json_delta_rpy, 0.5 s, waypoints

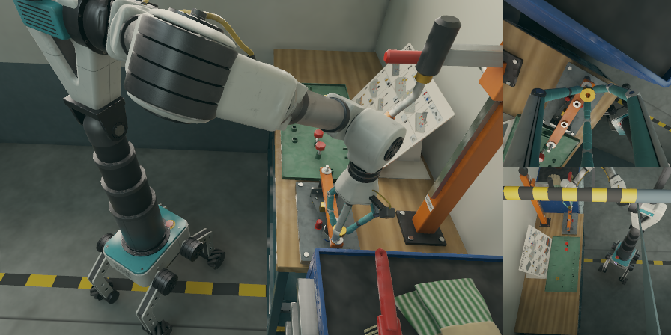R 65 -704 918, 0 0 -100, -48 88 0, 24, tips 0 -17 198, 16 10 199, -17 11 199. Base. Camera -420 -735 1583, 60 34 -72, 51 -86 2

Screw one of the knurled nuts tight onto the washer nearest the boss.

{"arm": {"position": {"x": 1.2, "y": 0.4, "z": -1.3}, "rotation": {"roll": -0.1, "pitch": 0.0, "yaw": 0.0}, "grip": 0.15, "thumb": {"thumb_x": 0.0, "thumb_y": 26.2, "thumb_z": -10.1}, "index": {"index_x": -37.4, "index_y": -21.4, "index_z": -19.8}, "middle": {"middle_x": 38.6, "middle_y": -23.2, "middle_z": -20.0}}}
